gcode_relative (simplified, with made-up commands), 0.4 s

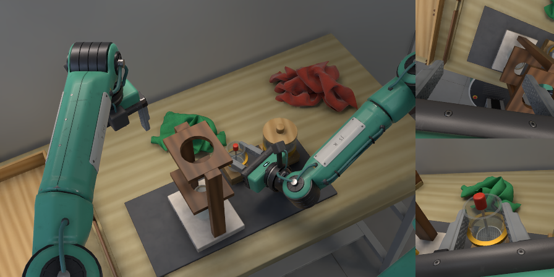R 653 -26 97, 96 17 -22, 17 -99 0, 47. L 673 244 356, 0 0 -100, 0 -100 0, 110. Camera 20 429 1179, 52 -31 -79, -58 -81 -6

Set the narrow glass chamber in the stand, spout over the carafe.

T1 G91 G1 X-3.9 Y3.1 Z33.7 A0.2 B-0.4 C4.9 S40.6
